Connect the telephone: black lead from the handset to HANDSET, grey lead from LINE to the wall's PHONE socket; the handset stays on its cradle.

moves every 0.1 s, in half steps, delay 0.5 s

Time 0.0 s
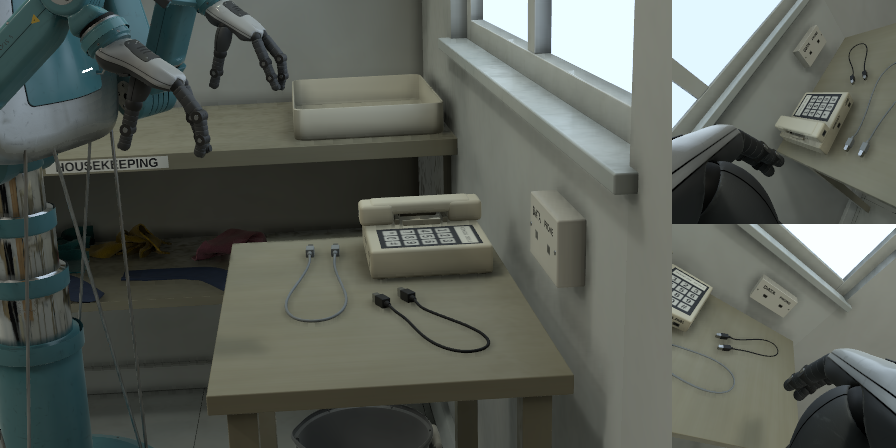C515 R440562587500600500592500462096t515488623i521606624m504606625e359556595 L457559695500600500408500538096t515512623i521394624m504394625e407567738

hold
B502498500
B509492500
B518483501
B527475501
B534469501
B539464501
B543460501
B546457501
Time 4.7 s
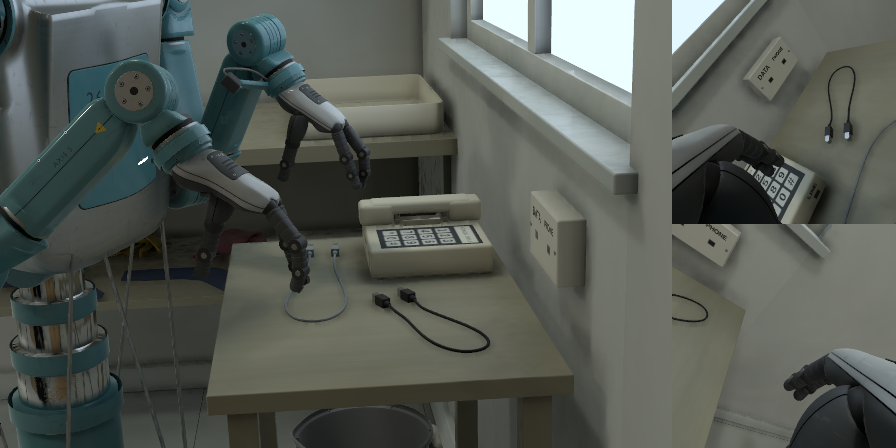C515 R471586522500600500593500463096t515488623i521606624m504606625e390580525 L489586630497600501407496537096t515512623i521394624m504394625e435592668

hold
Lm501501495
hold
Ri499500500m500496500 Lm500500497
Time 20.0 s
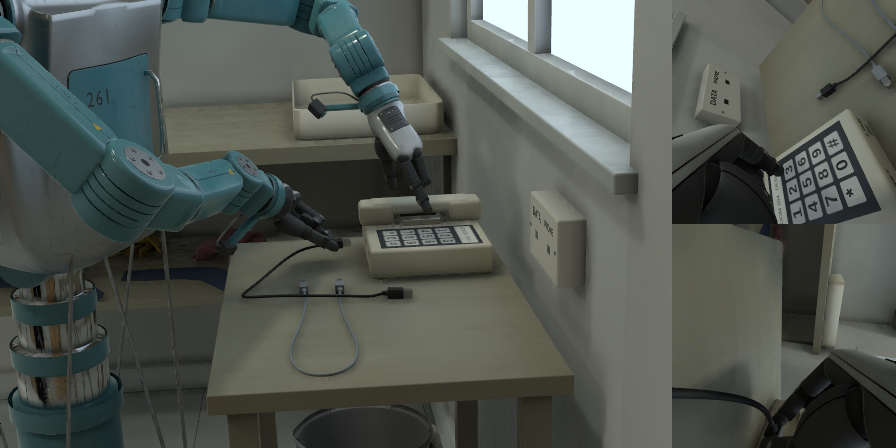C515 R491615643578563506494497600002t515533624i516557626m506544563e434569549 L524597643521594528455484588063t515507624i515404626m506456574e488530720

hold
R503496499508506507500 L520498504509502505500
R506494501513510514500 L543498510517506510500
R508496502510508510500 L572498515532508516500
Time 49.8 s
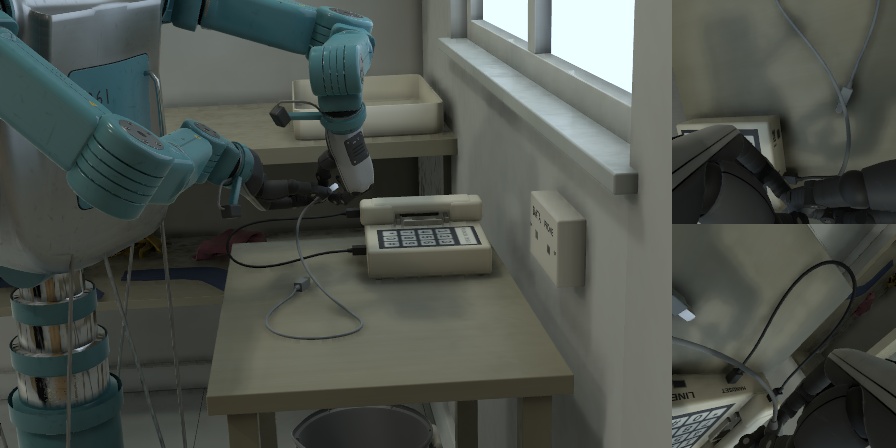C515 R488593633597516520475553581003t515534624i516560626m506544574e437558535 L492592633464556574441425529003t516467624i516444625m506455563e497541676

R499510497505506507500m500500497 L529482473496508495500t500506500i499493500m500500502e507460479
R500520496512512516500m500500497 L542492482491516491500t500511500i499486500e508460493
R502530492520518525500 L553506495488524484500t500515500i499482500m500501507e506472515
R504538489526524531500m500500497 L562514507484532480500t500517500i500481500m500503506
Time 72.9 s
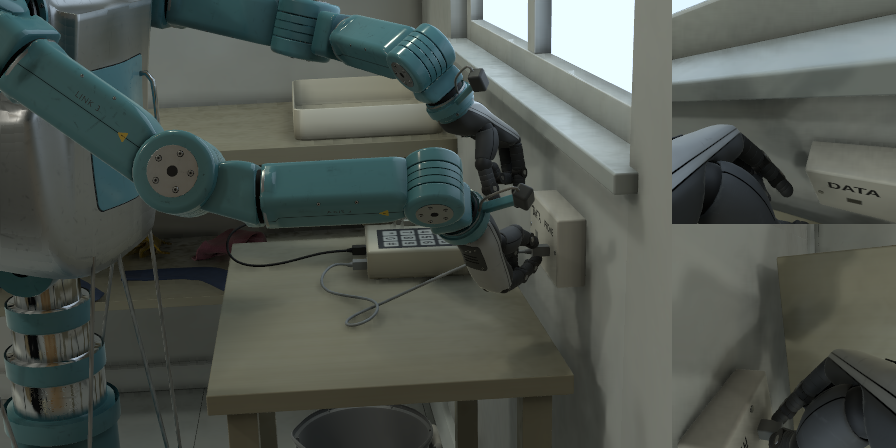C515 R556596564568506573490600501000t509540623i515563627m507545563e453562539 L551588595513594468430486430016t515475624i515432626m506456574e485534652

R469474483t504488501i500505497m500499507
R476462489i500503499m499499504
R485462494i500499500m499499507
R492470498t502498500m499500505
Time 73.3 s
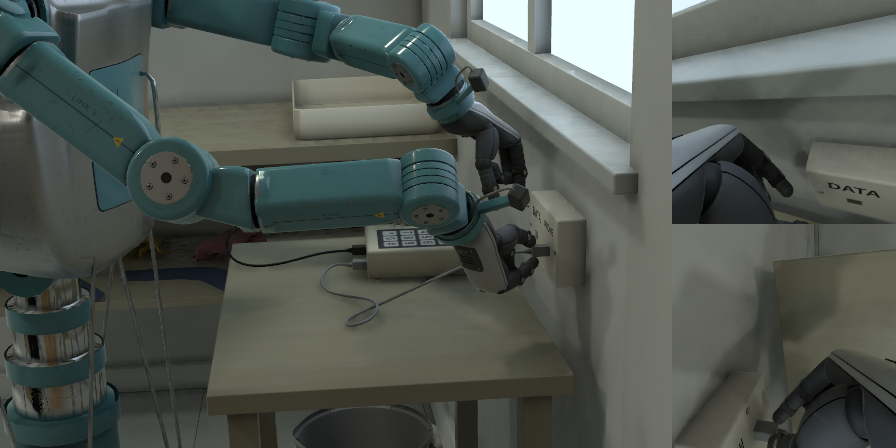C515 R553595562569506573491600501003t510538623i515566627m507545563e449565536 L551588595513594468430486430016t515475624i515432626m506456574e485534652

R497484501m500500502
Rm500500502
Rm500500502
hold
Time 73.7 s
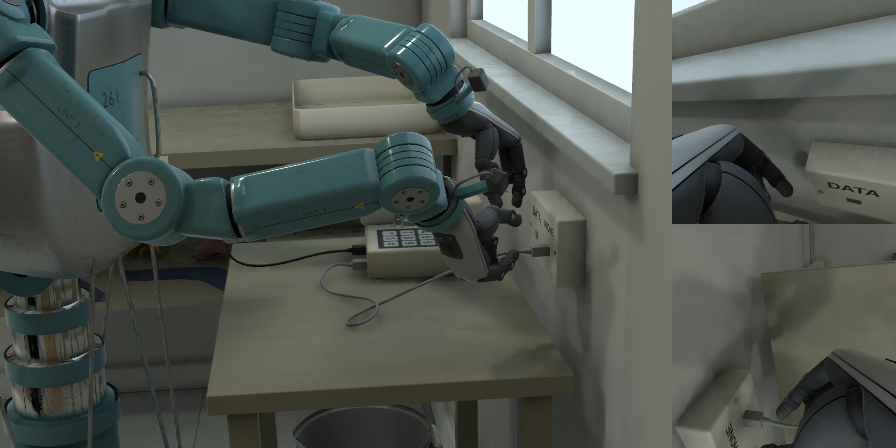C515 R548588559569506572491600501016t514526624i515570625m506544569e445568532 L551588595513594468430486430016t515475624i515432626m506456574e485534652

R498500499t500497501i500503500 L498500499t500502500i499498500
R495498493t500492501i500508500 L489496499t500507500i499493500
R486496483t500492500 L477490501t500508500i500492500
R474492469498498499500 L460482503500502500500
R464486457499498497500 L443476503
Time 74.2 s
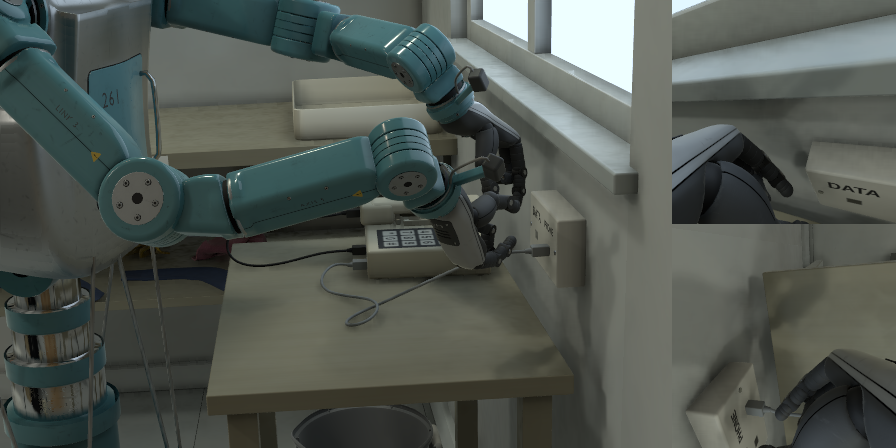C515 R547586559569506573491600501016t515525624i515569626m506543574e445568532 L551588595513594468430486430016t515475624i515432626m506456574e485534652

R460484453499498497500 L435472503503504499500
R457484451501496498500 L431472501e509492530
R458486452501496498500 L431472501502502501500e506490522
R462486454499498497500 L437474502502502501500e505492516
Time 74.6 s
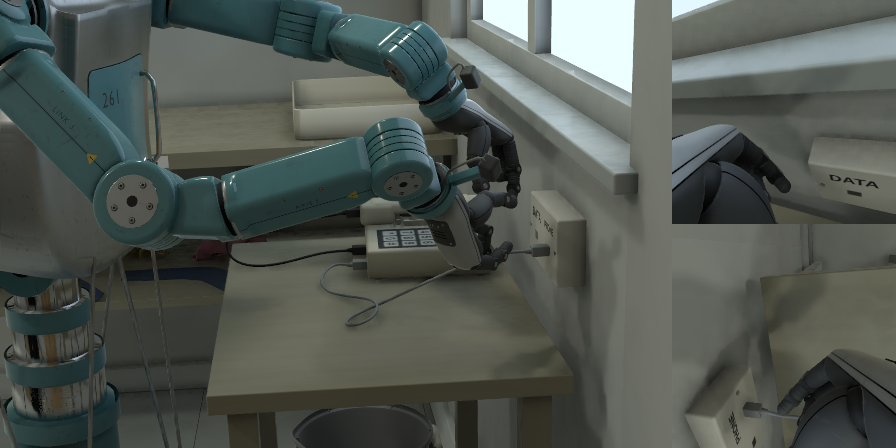C515 R544586556568506573491600500027t515518624i515576626m506543574e442569529 L546586595513594468430486430027t515482624i515424626m506456574e486534656

R469490465499498497500 L452480501502502501500
R480494478 L468488500502502501500
R492496489 L484494500
hold
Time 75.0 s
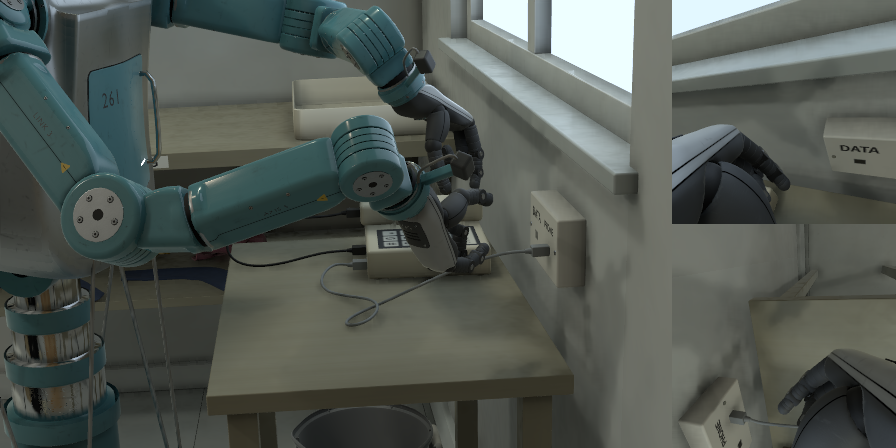C515 R535582545567505574493600500028t515517624i515577626m506543574e435571522 L532580595514594469428488431028t515483624i515424626m506456574e488533663

hold
hold
R500500500
hold
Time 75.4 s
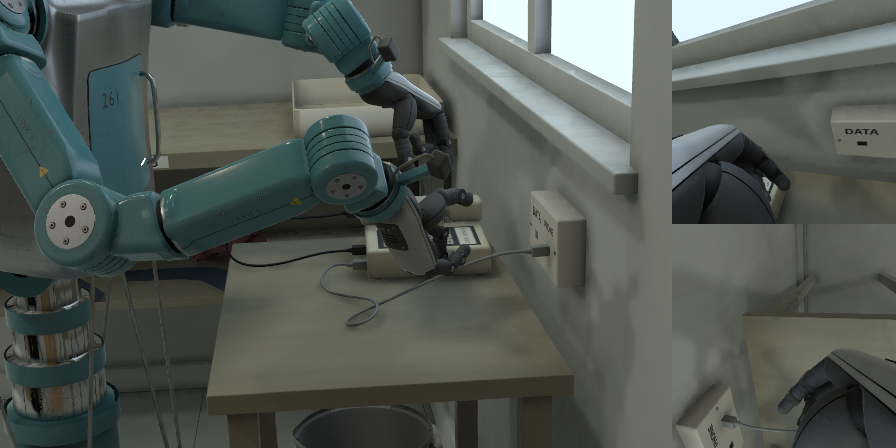C515 R531580540566504575494600500028t515517624i515577626m506543574e431571518 L525576596513594469427488432028t515483624i515424626m506456574e489533665

hold
hold
hold
hold
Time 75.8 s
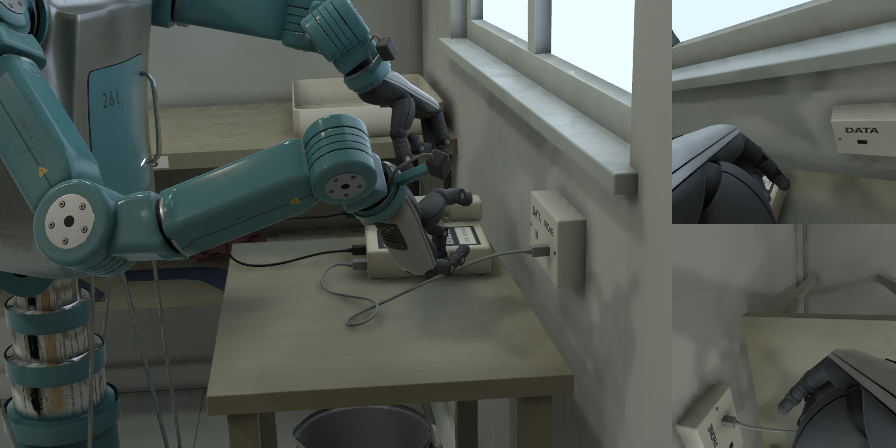C515 R531580540566504575494600500028t515517624i515577626m506543574e431571518 L525576596513594470428488432028t515483624i515424626m506456574e489533665

hold
hold
hold
hold
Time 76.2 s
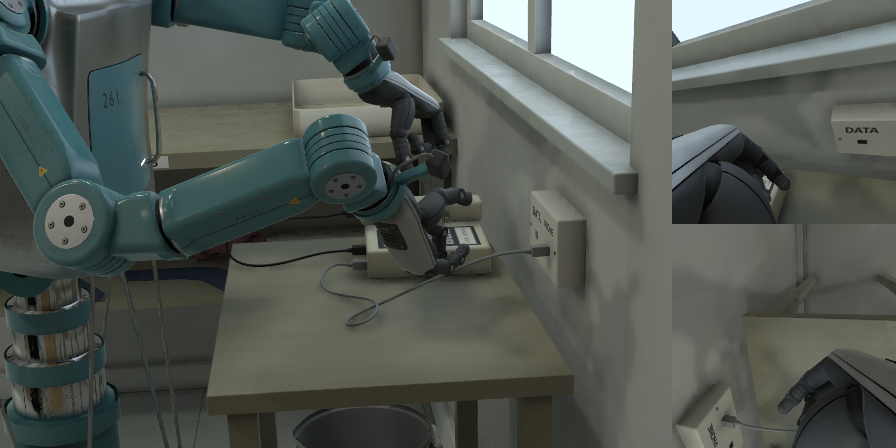C515 R531580540566504575494600500028t515517624i515577626m506543574e431571518 L525576596513594470427488432028t515483624i515424626m506456574e489533665

done
